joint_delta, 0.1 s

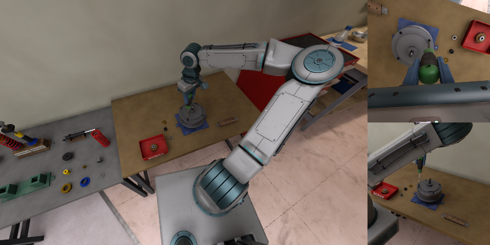R joints 62 55 93 118 -57 76 24, 472 1 280, 0 2 -100, -49 87 1, 31. Torso joints 596. Base. Head -12 55. Camera -7 134 796, 55 -12 -82, -22 -98 0

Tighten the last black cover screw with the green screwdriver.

R492560533497463553238491 B500500500 E500500
